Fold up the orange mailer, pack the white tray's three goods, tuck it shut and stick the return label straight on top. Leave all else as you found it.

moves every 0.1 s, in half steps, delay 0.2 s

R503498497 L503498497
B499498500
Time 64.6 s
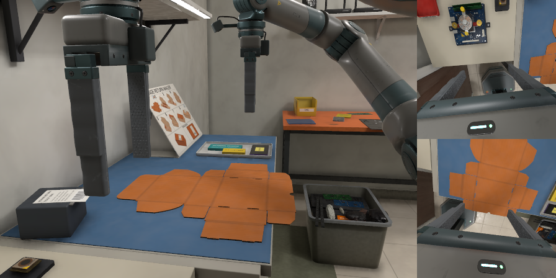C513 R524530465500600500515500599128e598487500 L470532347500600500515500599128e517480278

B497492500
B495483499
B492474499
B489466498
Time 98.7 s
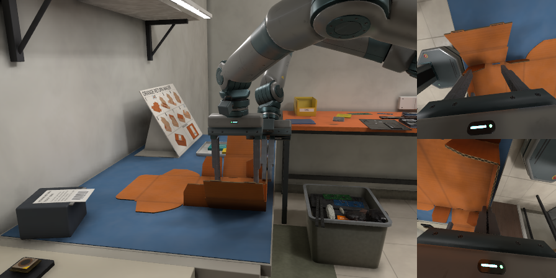C513 R536580467489582444598500481003e579470560 L514575448502600500402502520086e548477376

R501508499 L391470514e488512552
R503510497 L380478518501500504505e482524572
R500512497 L395520516
L420556511
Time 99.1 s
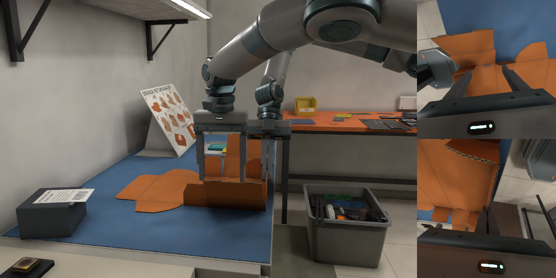C513 R536580467489582444598500481003e579470560 L502572449501600500402501519096e547478380

L453558505
hold
hold
R503512497
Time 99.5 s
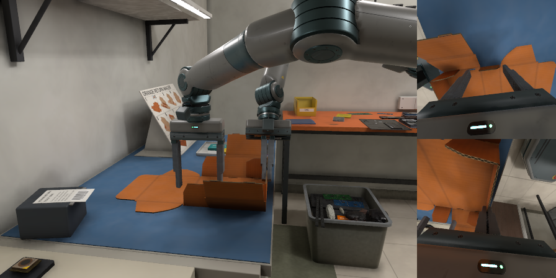C513 R536580467489582444598500481003e579470559 L489579451501600500402501519096e544486390

hold
hold
L501500499
R502512496501500499500 L501500499
hold
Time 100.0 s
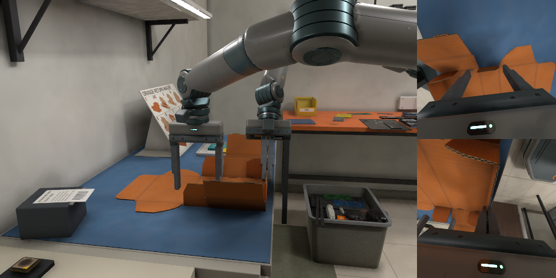C513 R536580467489582443598500481003e579470559 L489580451500600501402500519096e544487390

L500500497
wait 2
R502516496 L501516499500500500497
R500520494 L503530500500500500495
R500524494 L510530499
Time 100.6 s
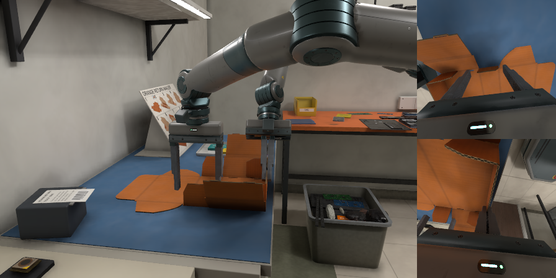C513 R536581467489582443598500481003e579470559 L489580451500600501402500519096e544487390

R499528493 L517516495
R496528493 L521498494
L526484492500500500497
R495526494 L531472493
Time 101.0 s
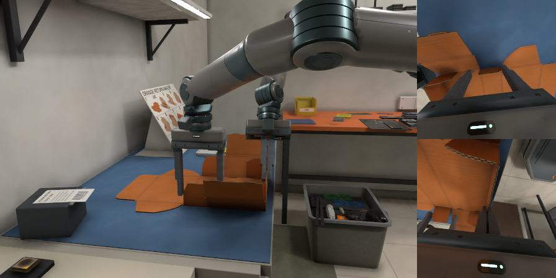C513 R536581467489582443598500481003e579471559 L491584451500600500402500519091e544489390

L540466490
L550466489497500494500
L559470487497500491500
R499520496 L567476487498500489500
